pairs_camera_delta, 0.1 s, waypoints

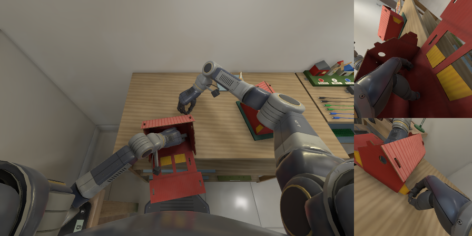R 53 -31 732, 3 65 76, -96 23 -16, 1, tips 15 41 124, 21 52 124, 6 61 125, -10 40 66, -21 39 60. L -21 110 691, -6 13 99, -97 24 -9, 76, tips 7 -7 124, 21 -99 125, 6 -96 125, -10 -40 64, -21 -39 59. Base. Head 0 58. Camera 1509, 0 -53 -85

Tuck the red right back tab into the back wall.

R: position x=+2 y=+4 z=+0 rotation rx=-0.4 ry=-0.5 rz=-0.9 grip=-1 thumb thumb_x=+1 thumb_y=+2 thumb_z=-1 index index_x=+0 index_y=-3 index_z=-1 middle middle_x=-1 middle_y=-1 middle_z=+0 ring ring_x=+0 ring_y=+0 ring_z=+0 little little_x=+0 little_y=+0 little_z=+0 | L: position x=-9 y=+8 z=+16 rotation rx=-1.2 ry=-2.4 rz=+0.7 grip=+6 thumb thumb_x=+8 thumb_y=+8 thumb_z=+0 index index_x=+3 index_y=+4 index_z=+1 middle middle_x=+0 middle_y=+0 middle_z=+0 ring ring_x=+0 ring_y=+0 ring_z=-1 little little_x=+0 little_y=+0 little_z=+0 | base forward=+0 left=+0 turn_left=+0.0 | head pan=+0.1 tilt=+0.0
